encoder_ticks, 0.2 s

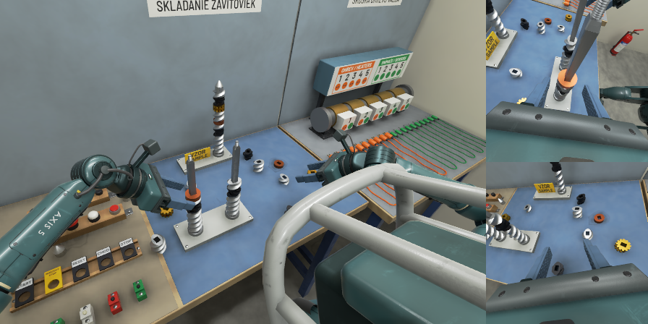R joints 139 88 -123 131 -97 55 25, 449 -292 145, 71 29 -64, 38 -93 0, 62. L joints 105 45 -92 92 -44 61 -47, 490 66 173, 1 -76 -65, -100 -2 1, 62. Torso joints 209. Base. Camera 61 175 651, 65 -41 -64, -48 -87 7
3634,3054,651,3534,940,2676,2333,62,3244,2557,1000,3099,1546,2748,1515,62,209,0,0,2048

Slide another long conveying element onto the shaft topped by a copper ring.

3634,3054,651,3534,940,2676,2333,62,3211,2590,1017,3074,1565,2809,1430,62,209,0,0,2048
